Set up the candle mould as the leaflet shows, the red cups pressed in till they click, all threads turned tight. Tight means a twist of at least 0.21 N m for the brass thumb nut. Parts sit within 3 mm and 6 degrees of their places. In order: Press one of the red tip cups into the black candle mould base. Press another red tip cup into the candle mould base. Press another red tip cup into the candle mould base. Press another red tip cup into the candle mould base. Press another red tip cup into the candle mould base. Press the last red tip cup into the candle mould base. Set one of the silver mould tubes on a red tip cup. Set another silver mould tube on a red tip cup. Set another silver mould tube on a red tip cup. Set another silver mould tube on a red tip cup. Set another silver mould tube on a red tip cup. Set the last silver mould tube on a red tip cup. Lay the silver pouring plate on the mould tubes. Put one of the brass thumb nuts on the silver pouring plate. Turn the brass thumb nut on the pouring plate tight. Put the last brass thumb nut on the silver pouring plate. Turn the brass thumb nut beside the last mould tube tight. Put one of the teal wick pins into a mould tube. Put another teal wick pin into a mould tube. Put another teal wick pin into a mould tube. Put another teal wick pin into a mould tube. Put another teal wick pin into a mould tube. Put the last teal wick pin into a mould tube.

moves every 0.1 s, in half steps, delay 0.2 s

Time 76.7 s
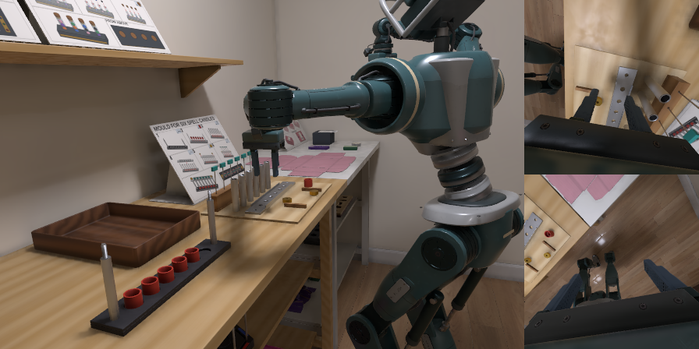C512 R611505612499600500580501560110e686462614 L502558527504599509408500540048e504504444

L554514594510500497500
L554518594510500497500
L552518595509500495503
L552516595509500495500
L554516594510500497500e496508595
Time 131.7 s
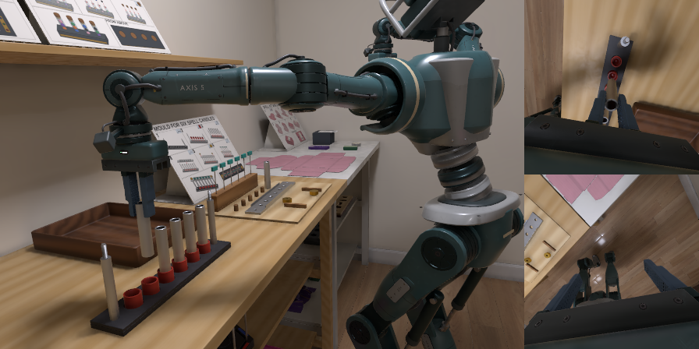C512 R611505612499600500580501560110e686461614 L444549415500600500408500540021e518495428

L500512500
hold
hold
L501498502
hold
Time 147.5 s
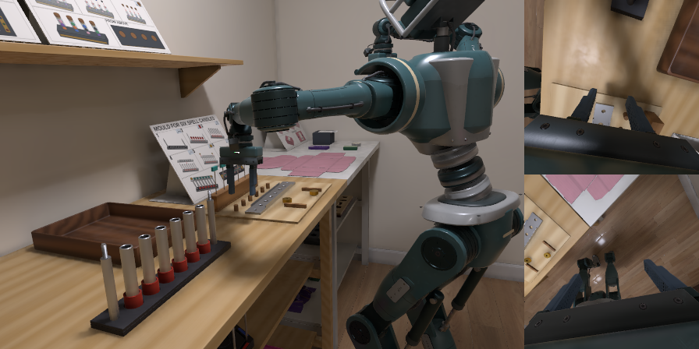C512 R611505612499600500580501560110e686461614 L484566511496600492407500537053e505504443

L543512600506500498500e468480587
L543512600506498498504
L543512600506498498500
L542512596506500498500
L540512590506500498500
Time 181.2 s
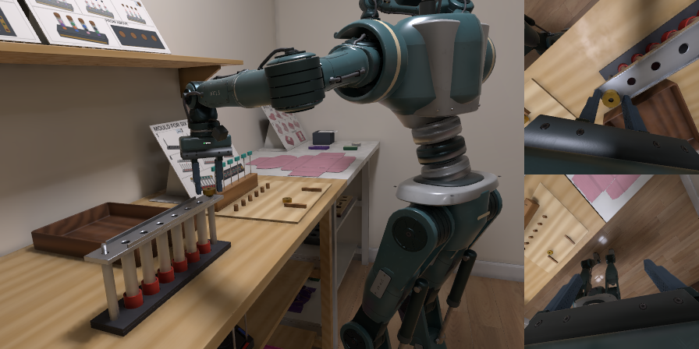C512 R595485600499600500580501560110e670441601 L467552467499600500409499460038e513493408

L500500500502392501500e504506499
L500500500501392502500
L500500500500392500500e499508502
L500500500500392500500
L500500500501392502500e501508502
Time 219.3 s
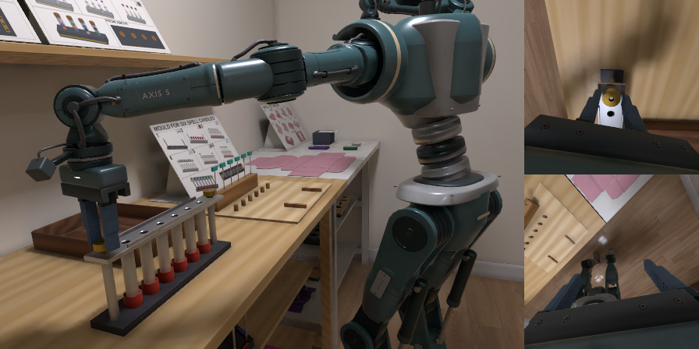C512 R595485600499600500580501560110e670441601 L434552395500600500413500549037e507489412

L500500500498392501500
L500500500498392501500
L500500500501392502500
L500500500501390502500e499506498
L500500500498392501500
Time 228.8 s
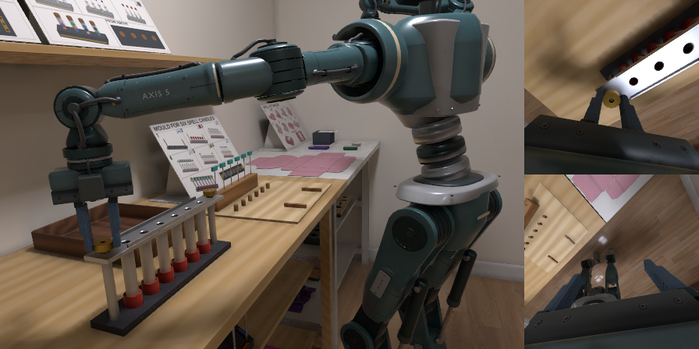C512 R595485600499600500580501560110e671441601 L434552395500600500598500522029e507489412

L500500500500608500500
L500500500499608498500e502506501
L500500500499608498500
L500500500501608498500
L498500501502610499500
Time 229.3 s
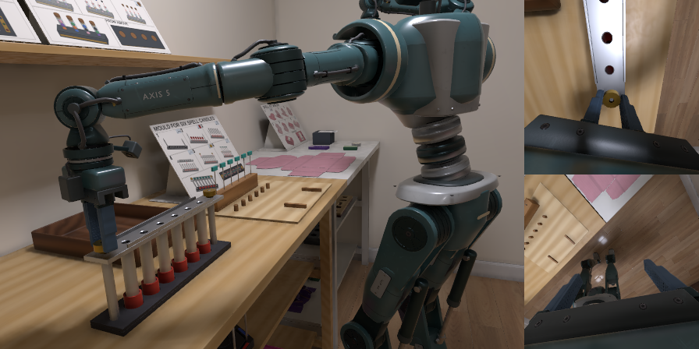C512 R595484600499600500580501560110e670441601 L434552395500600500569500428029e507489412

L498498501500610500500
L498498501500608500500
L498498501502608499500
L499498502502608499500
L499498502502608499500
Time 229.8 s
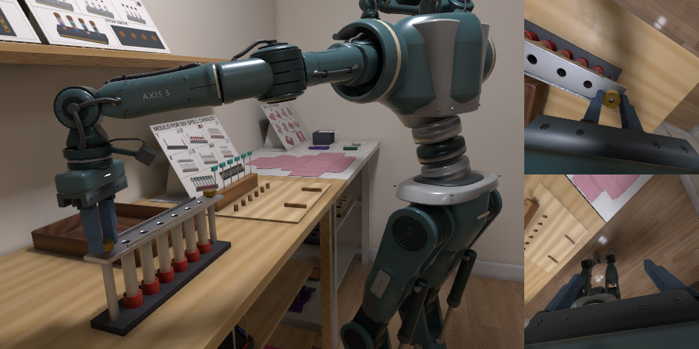C512 R595485600499600500580501560110e670441601 L434552395500600500473500404029e507489412

L499498502502608499500
L499498502502610499500
L499498502502610499500
L499498502502608499500e502506501
L499498502499610498500
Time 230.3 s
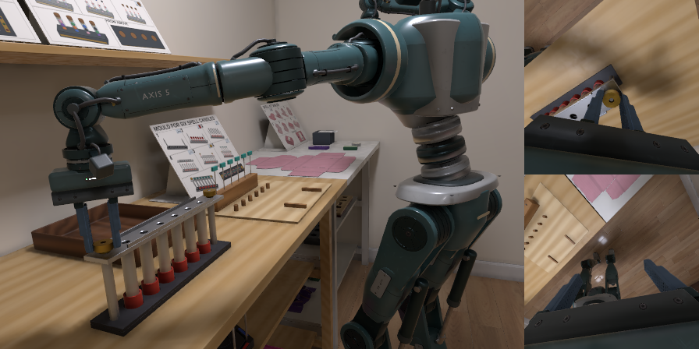C512 R595484600499600500580501560110e670441601 L434552394500600500403500474029e507489412

L501498502499608498500
L501498502502608499500
L501498502501608498500
L501498502501602498500
L501498502500564500500
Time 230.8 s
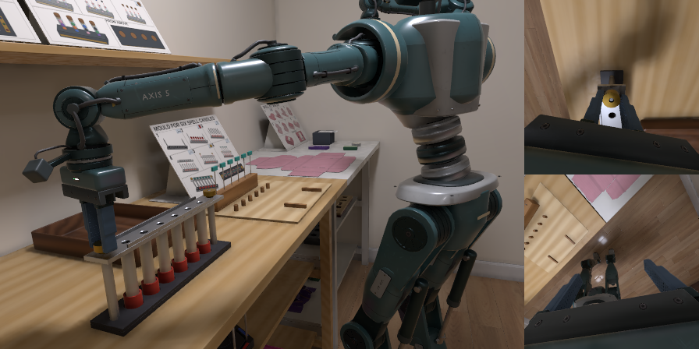C512 R595484600499600500580501560110e670441601 L434552394500600500428500570029e507489412

L501498502500522500500
hold
hold
L501498502500454500510
L501498502500408500508
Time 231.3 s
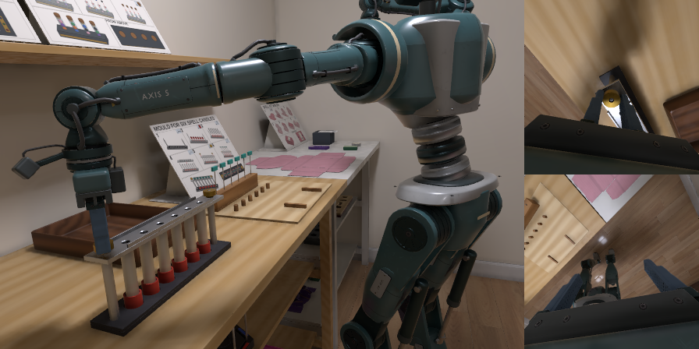C512 R595484600499600500580501560110e670441601 L434552394500600500460500592029e506489412

L502500501500392500500
L502500499498390501500e499506498
L499500498498392501500
L500500500500390500500
L500500500500392500500
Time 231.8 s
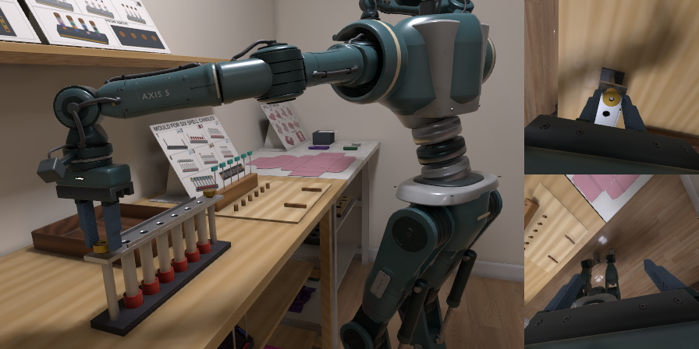C512 R595485600499600500580501560110e670442601 L434552395500600500404500529037e507489412

L500500500498392501500
L500500500498392501500
L500500500499392502500
L500500500499392502500
L502500499500392500500
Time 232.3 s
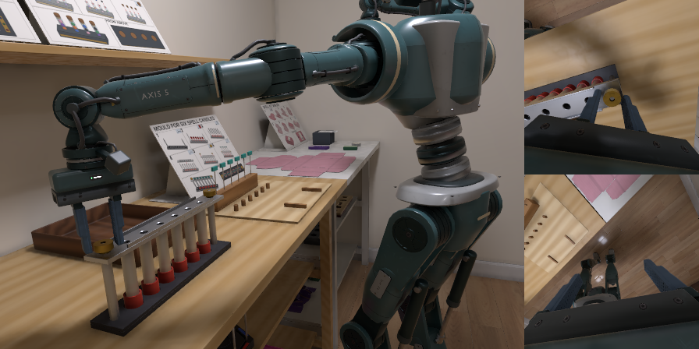C512 R595485600499600500580501560110e670442601 L434552395500600500426500433037e506489412

L500500500500392500500
L500500500500392500500e501506502
L500500500498392501500
L500500500498392501500
L500500500499392502500
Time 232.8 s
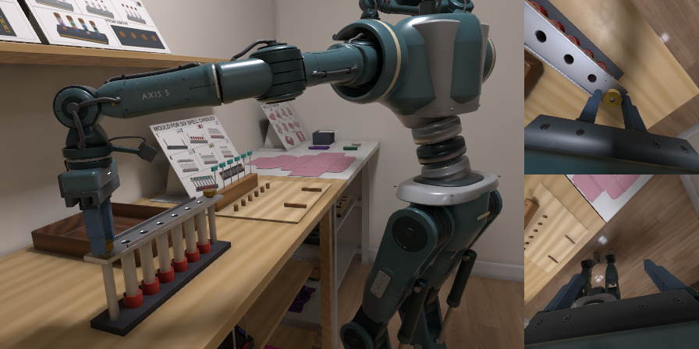C512 R595484600499600500580501560110e670441601 L434552395500600500520500402037e506489412

L500500500501390502500
L500500500500392500500
L500500500500392500500
L500500500498392501500
L500500500498392501500
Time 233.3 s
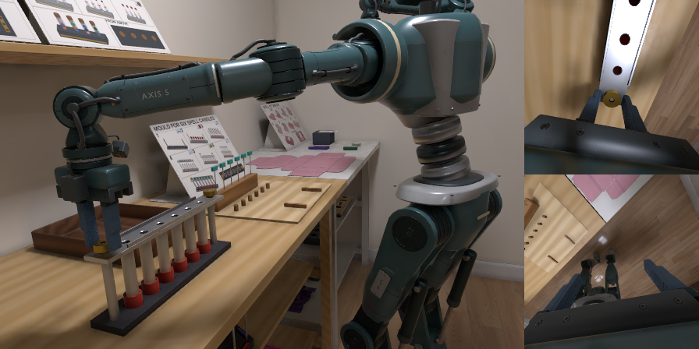C512 R595485600499600500580501560110e671441601 L434552395501600500595500467037e506489412

L500500500499392502500
L500500500499392502500e503506497
L500500500500390500500
L500500500500392500500
L500500500498392501500
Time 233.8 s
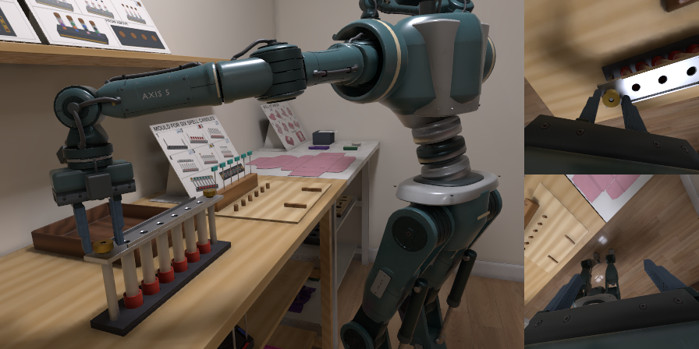C512 R595485600499600500580501560110e671441601 L434552395500600500576500565037e507489412

L500500500499408502489
L500500500501484502500
L500500500502564499500
L501500502501602498500
L501500502499610498500
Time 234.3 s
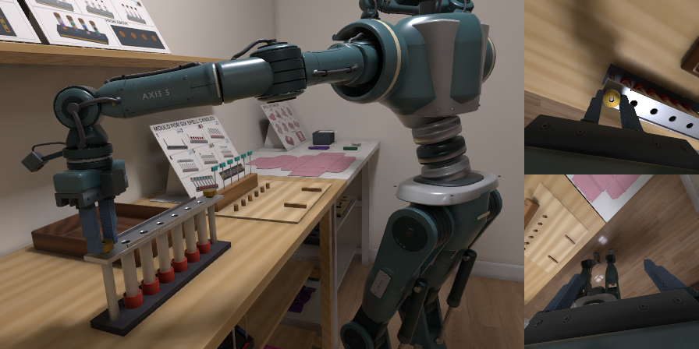C512 R595484600499600500580501560110e670441601 L434552395500600500530500595029e507489412

L501500502502610499497
L500500500502608499500
L500500500502608499500
L500500500501608498500e499508502
L500500500499608498500
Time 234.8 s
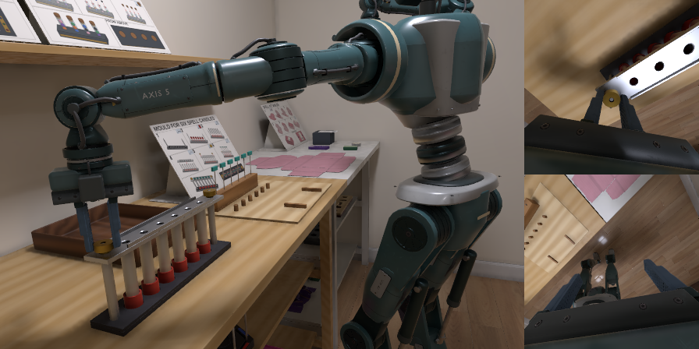C512 R595485600499600500580501560110e670441601 L434552395500600500597500523029e507489412

L500500500500610500500
L500500500502610499500
L500500500501608498500
L500500500499606498500
L500498500500608500500
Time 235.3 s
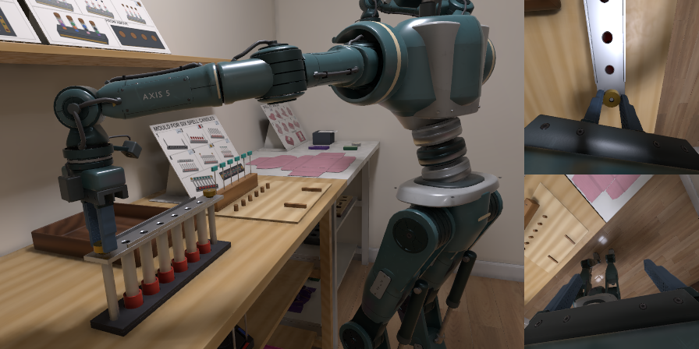C512 R595484600499600500580501560110e670442601 L434552395500600500569500428029e507489412

L498498501502610499500
L499498502502608499500
L499498502500608500500
L501498502500610500500
L501498502500610500500
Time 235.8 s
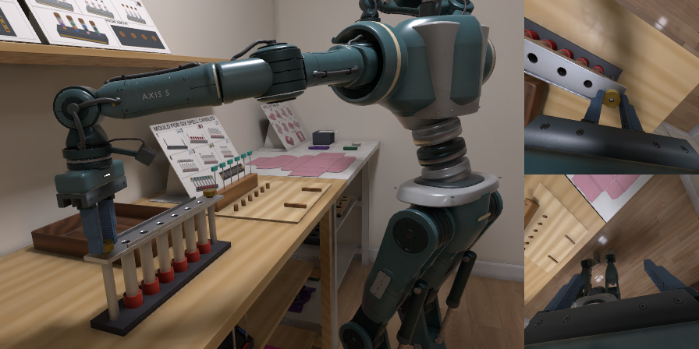C512 R595484600499600500580501560110e670442601 L434552395500600500474500403029e507489412

L501498502501608498500
L501498502501608498500
L501498502500608500500
L501498502502608499500
L501498502502610499500
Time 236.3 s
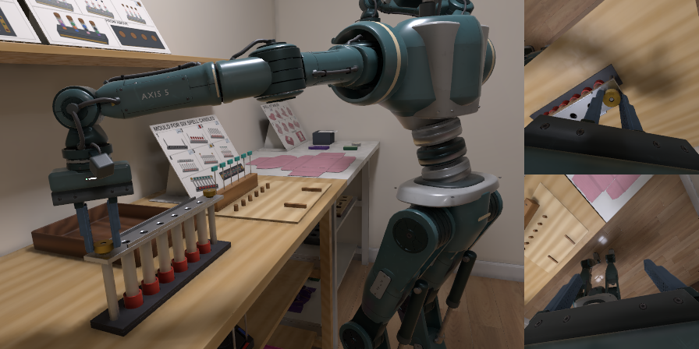C512 R595484600499600500580501560110e670442601 L434552395500600500404500473029e506489412

L501498502500608500500
L501498502500610500500e502508499
L501498502501610498500
L501498502501600498500
L501498502500562500500
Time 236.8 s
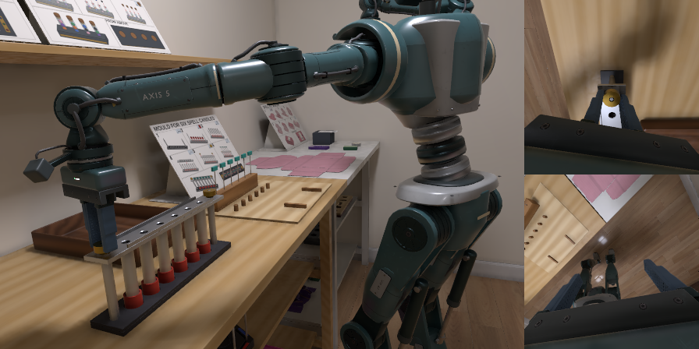C512 R595484600499600500580501560110e670441601 L434552395500600500428500569029e507489412

L501498502500522500500
hold
hold
L501498502500454500509
L501498502501408502500
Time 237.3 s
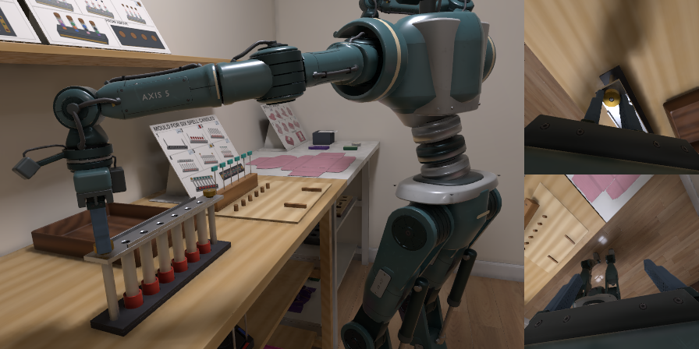C512 R595485600499600500580501560110e671441602 L434552395500600500459500591029e507489412

L498498501501392502500
L499500498500390500500
L500502500498392501500
L502500499498392501500
L502498499500392500500
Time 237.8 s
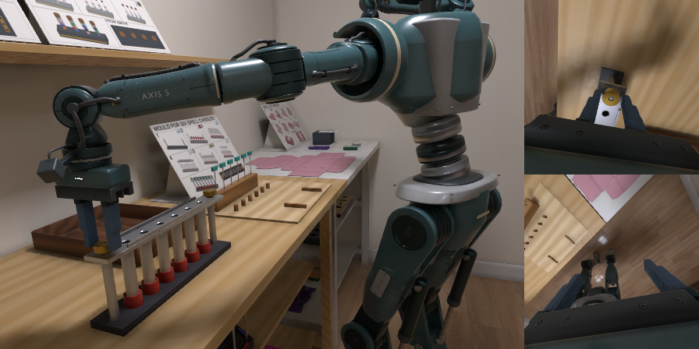C512 R595485600499600500580501560110e671441602 L434552395500600500404500529038e506489412

L500500500500392500500
L500502500498392501500e502506499
L500500500498392501500
L500498500500390500500
L500500500500392500500
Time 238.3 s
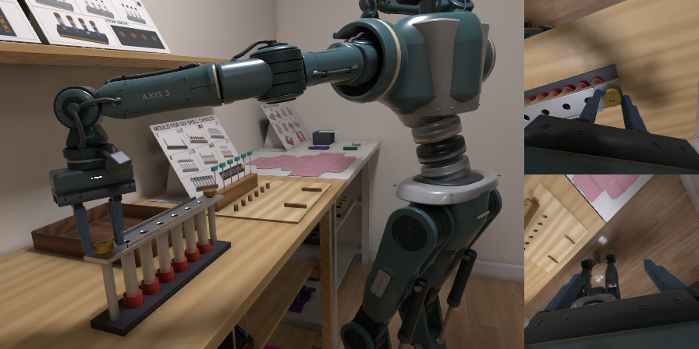C512 R595485600499600500580501560110e671441602 L434552395500600500426500432038e507489412

L500502500498392501500
L500500500499392502500
L500498500501392502500
L500500500500392500500
L500500500498392501500
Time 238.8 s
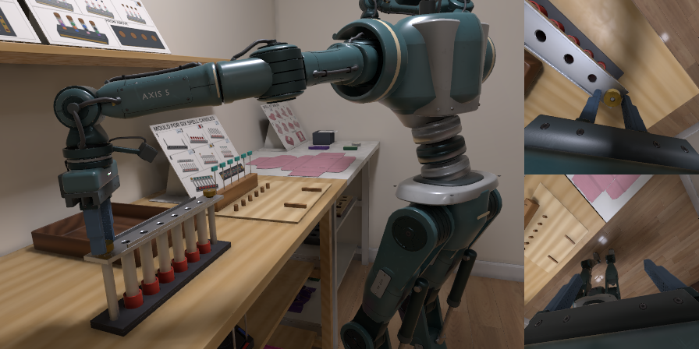C512 R595485600499600500580501560110e671441601 L434552395500600500520500402038e507489412

L500500500498390501500
L500500500500392500500e499506502
L500500500501392502500
L500500500499390502500
L500500500498392501500
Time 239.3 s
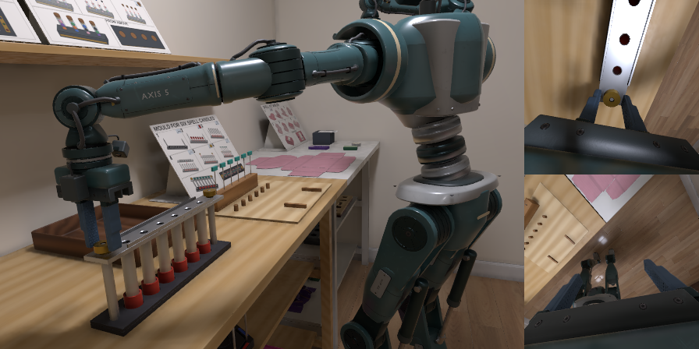C512 R595485600499600500580501560110e671441601 L434552395501600500595500468038e506489412

L500500500500394500500
L500500500500394500500
L500500500498390501500
L500500500498390501500
L500500500499392502500
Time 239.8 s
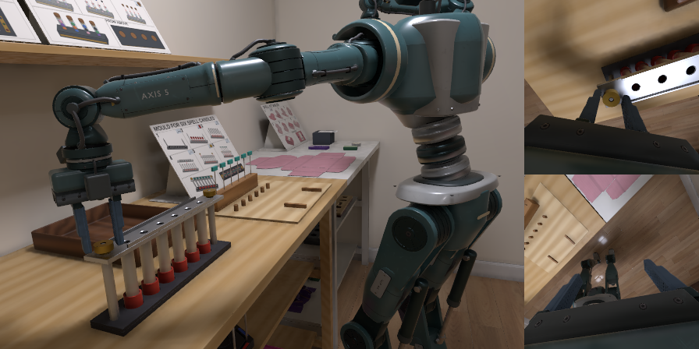C512 R595485600499600500580501560110e671441601 L434552395501600500576499565038e506489412

L500500500501408502482
L500500500500482500500
L500500500500560500500e502508499
L501500502500596500500
L501500502502602499500
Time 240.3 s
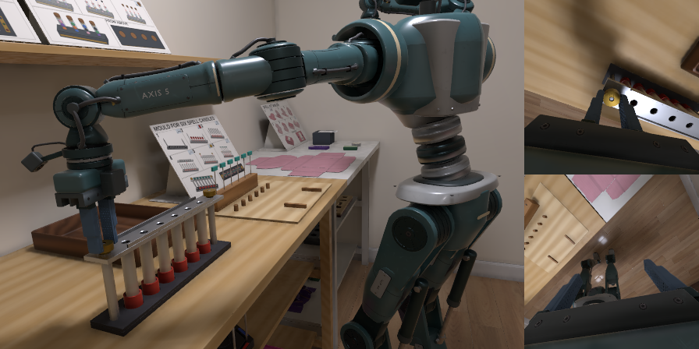C512 R595484600499600500580501560110e670441601 L434552395500600500530500595028e506488412

L501500502501602498500
L501500502501602498490
L501500502501602498500
L501500502501600498500
L501500502501602498500
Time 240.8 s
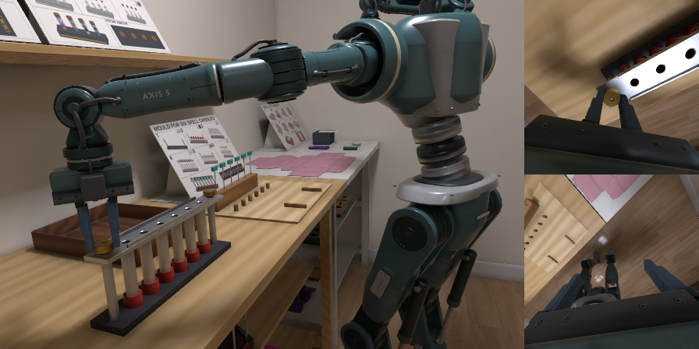C512 R595485600499600500580501560110e670441601 L434552394500600500596500530027e507489412

L501500502501604498500
L501500502501602498500
L501500502501602498500
L501500502501600496500
L501500502499602498500
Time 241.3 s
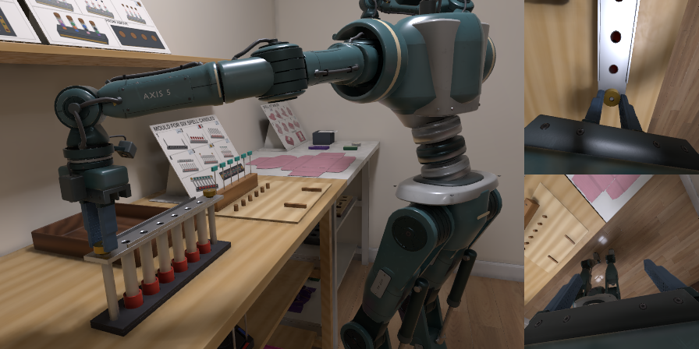C512 R595484600499600500580501560110e671441601 L434552395499600500578501438027e507489412

L501500502499602498500e498508501
L501500502499602498500
L501500502499602498500
L501500502499602498500
L501502502499602498500
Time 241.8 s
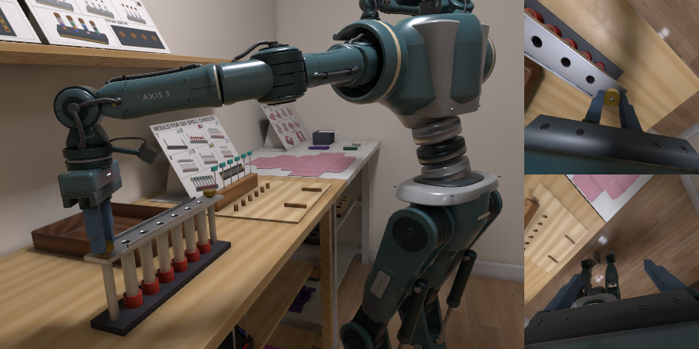C512 R595484600499600500580501560110e670442601 L434552395500600500493500400027e507490412

L501502502501602498500
L501502502501600498500
L501502502499598498500
L501502502499576498500
L501500502501552498500
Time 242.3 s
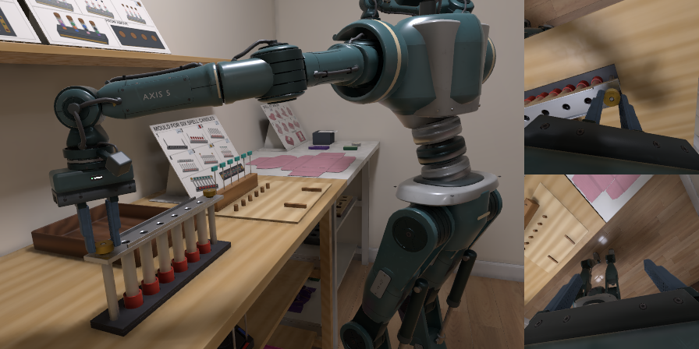C512 R595485600499600500580501560110e670441601 L434552395500600500414500449027e507489412

L500500500501540498500
L501500502501536498500
L501500502499528498500
L501500502499520498500
L500500500499514498500
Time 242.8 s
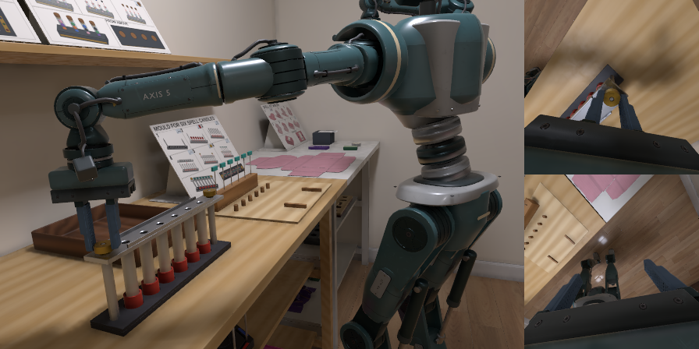C512 R595485600499600500580501560110e670441601 L434552395500600500400500492027e507489412

L500500500500494500500
hold
hold
hold
hold
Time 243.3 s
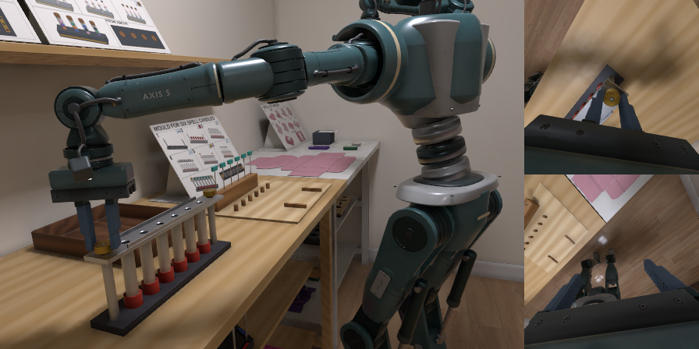C512 R595484600499600500580501560110e670441601 L434552395500600500400500495027e507489412

L500500500500508500500
L500500500500516500500
L500500500500514500500
hold
hold
L500500500500502500510
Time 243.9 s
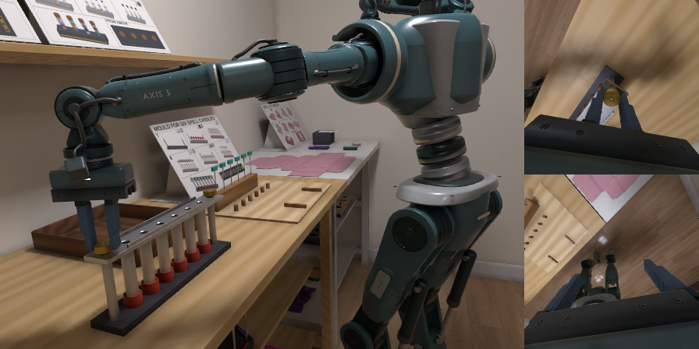C512 R595485600499600500580501560110e670441601 L434552395500600500400500502027e507489412

L500500500500502500509
hold
hold
L501496502
L502476514
L507456529500502500500
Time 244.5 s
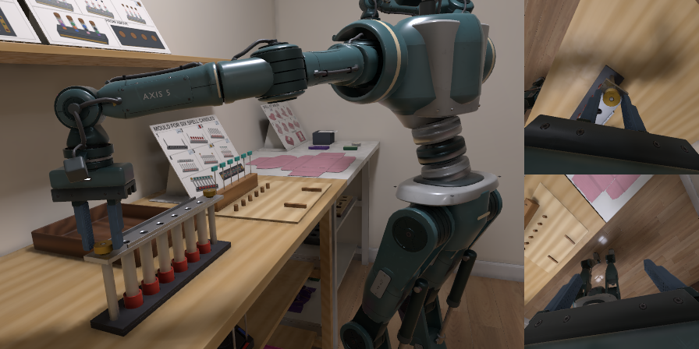C512 R595485600499600500580501560110e670441601 L434552395500600500400500503036e507489412

L514466560500506500500
L519486588500508500500
L521496602500508500500
L523498602500506500497
L523498604502506499500
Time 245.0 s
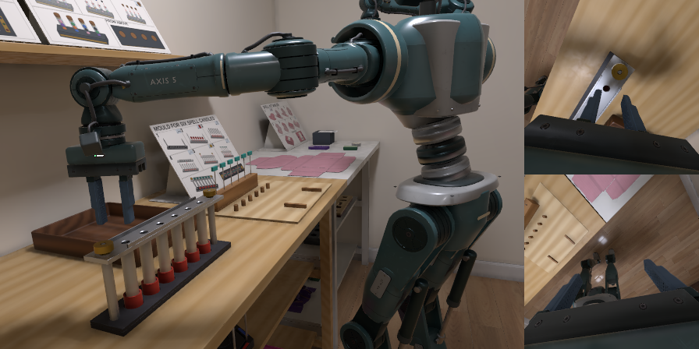C512 R595485600499600500580501560110e670441601 L436546408499600500400499507036e512487408

L523498602501508498500e497504503
L521498604501508498500e490504507
L521498604502508499500e485500511
L523498604502508499500e479498515
L523498602502508499500e471498521
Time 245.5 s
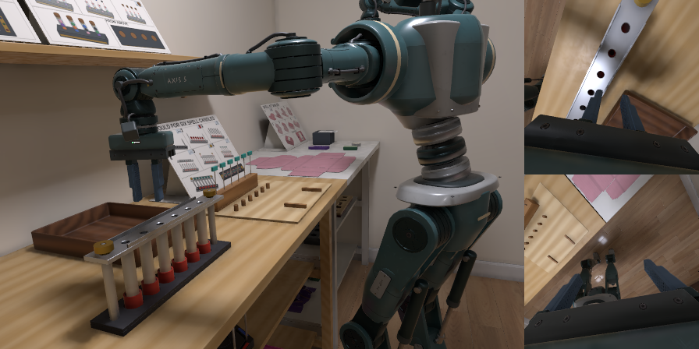C512 R595485600499600500580501560110e670442601 L442545436500600500401500513033e512487408

L521498602500508500500e465496528
L521496602500508500500e462498533
L523496602502508499500
L522496600502508499497
L523498602500508500500
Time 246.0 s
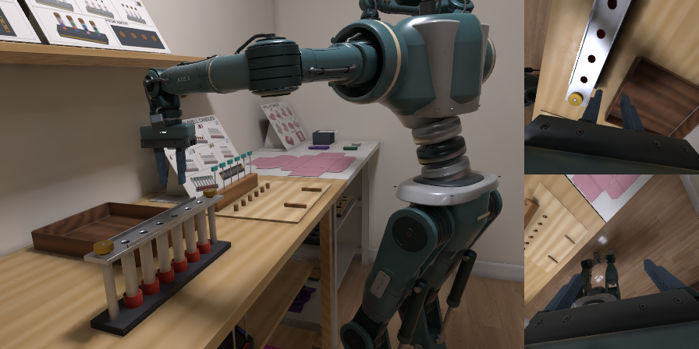C512 R595484600499600500580501560110e670441601 L448544465500600499402500521033e504487414

L521498602500508500500
L521498602502508499500
L523496602502508499500
L523496602500508500500
L522498600500508500500
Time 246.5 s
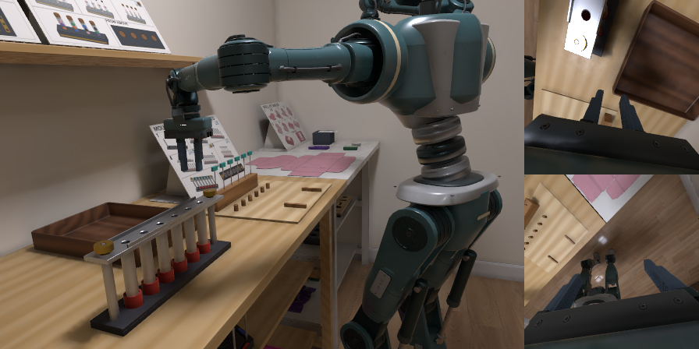C512 R595485600499600500580501560110e670441601 L454543493500600500404500528030e492485428

L521498602500508500500
L521496602502506499500e470490587
L521496596502506499500e476488585
L518500586500506500500
L514512565500506500500
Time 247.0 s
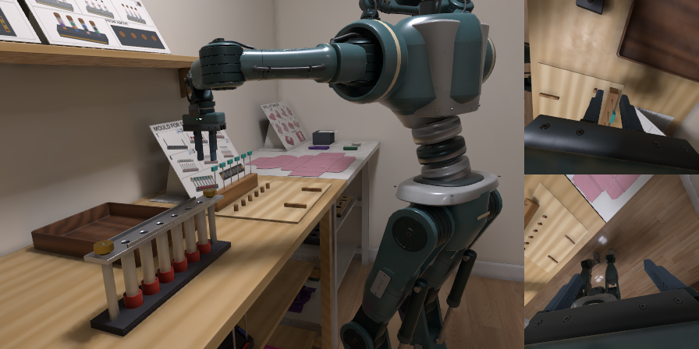C512 R595484600499600500580501560110e670441601 L460542522500600500406500535030e481483449

L509522543
L504524520
L501520504
L500512500
hold
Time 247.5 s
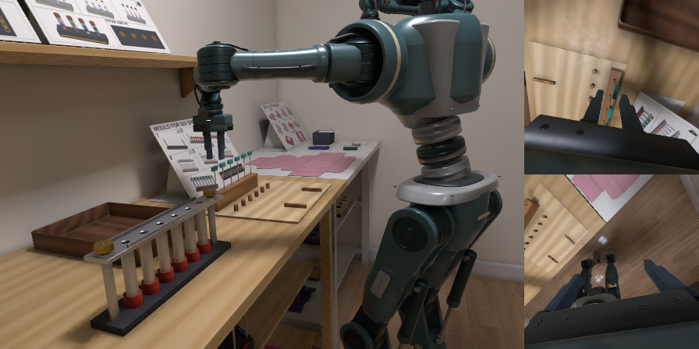C512 R595485600499600500580501560110e670441601 L464546537500600499408500539030e478483464

hold
hold
L495510504502502499497
L490522507502502499487
L491526505
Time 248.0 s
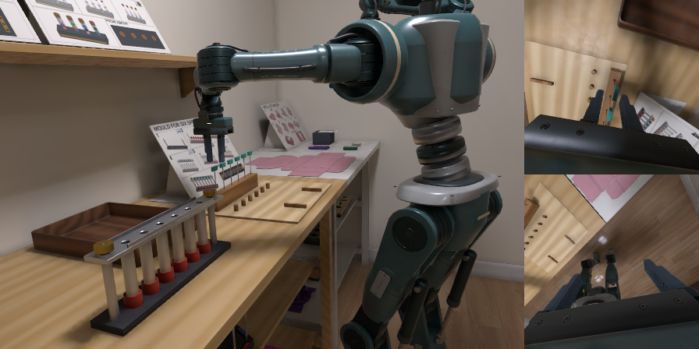C512 R595485600499600500580501560110e670441601 L463547538500600500408500539030e478483464

L494524502
L498514501
hold
hold
L500500500500500500483
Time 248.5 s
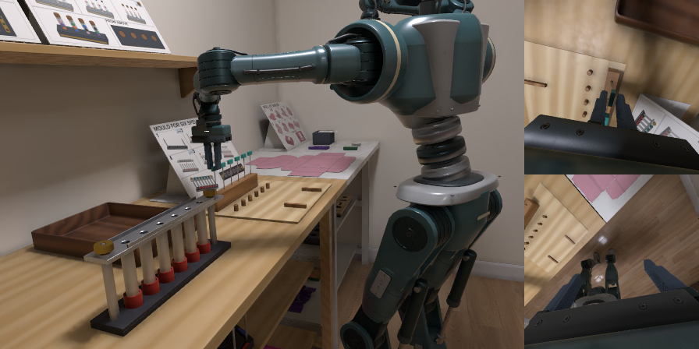C512 R595485600499600500580501560110e670441601 L462553539500600500408500540017e478485466

hold
hold
hold
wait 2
L500468500
L500436500
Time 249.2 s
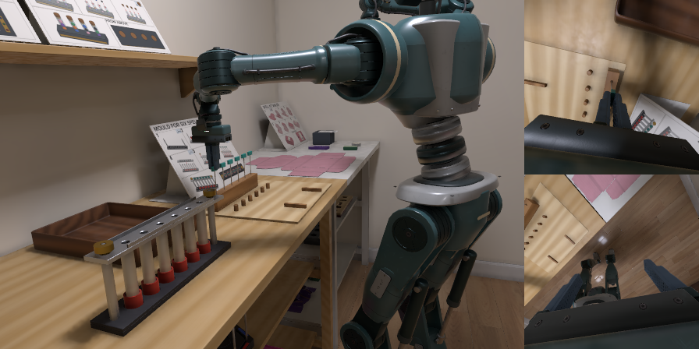C512 R595485600499600500580501560110e670441601 L462553539500600501408500540007e478485466

L501418491
L499416477e504468478
L498436446e509478447
L500460416
L499472402
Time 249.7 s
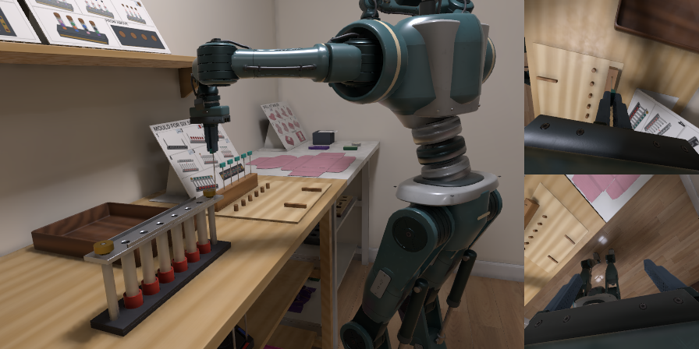C512 R595485600499600500580501560110e670442601 L462536536500600501408500540007e478480462

L499472400
L499474402
L498474404498502501500
L497476403
L499476402
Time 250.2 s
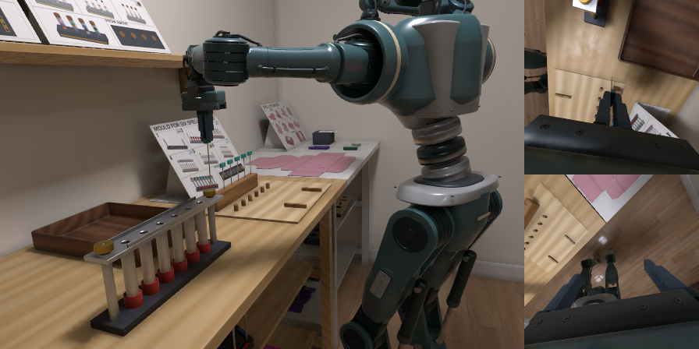C512 R595484600499600500580501560110e670442601 L462527511500600501408500540007e485482439

L499474402
L497474403
L497474403
L498476404
L499478408e546506459
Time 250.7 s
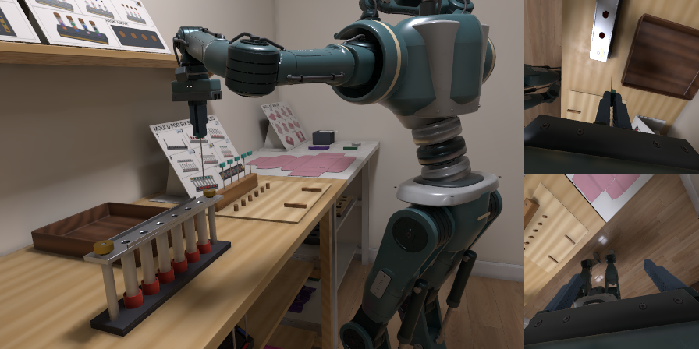C512 R595485600499600500580501560110e670442601 L462520483500600501409499541007e498486420

L500484416e547490461
L500502437e542480466
L498520461e532480475
L499524482e519484486
L501518496500502500500e508490493
